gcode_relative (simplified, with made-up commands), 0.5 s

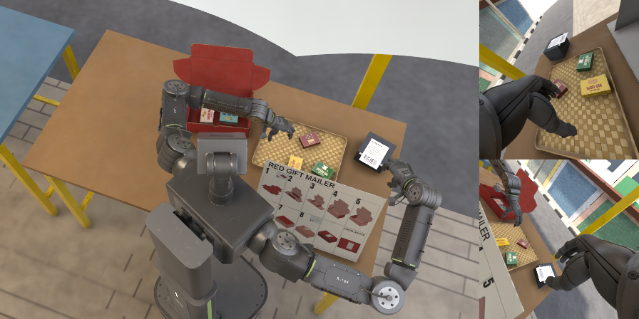R 522 -283 1152, 15 21 -97, 55 79 25, 37, tips 12 14 104, 18 64 106, 3 64 105, -11 63 102, -23 66 92. L 498 124 914, -4 -5 -100, -82 58 1, 66, tips 13 0 105, 18 -79 106, 3 -79 105, -10 -79 102, -22 -77 91. Base. Camera -316 -361 2533, 35 29 -89, 70 -71 4

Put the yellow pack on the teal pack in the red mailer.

T1 G91 G1 X0.0 Y-0.3 Z-0.1 A0.0 B0.0 C0.0 S37.1
T2 G91 G1 X9.0 Y-65.7 Z-3.0 A0.2 B0.4 C-19.4 S67.6
T2 M100 (thumb) 0.0 1.0 0.0
T2 M100 (middle) 0.0 -1.6 0.0
T2 M100 (ring) 0.0 -1.6 0.0
T2 M100 (little) -0.4 -1.1 0.4
